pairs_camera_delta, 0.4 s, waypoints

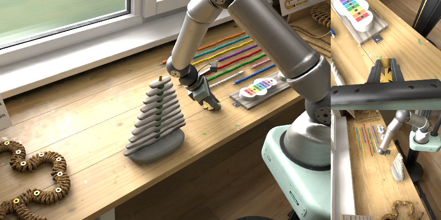R 182 -20 1334, 63 56 54, 7 65 -76, 21. Base. Camera 1617, 7 -76 -65

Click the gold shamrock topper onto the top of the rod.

position x=-9 y=-15 z=-15 rotation rx=+0.3 ry=+0.0 rz=+0.8 grip=-10 | base forward=+0 left=+0 turn_left=+0.0
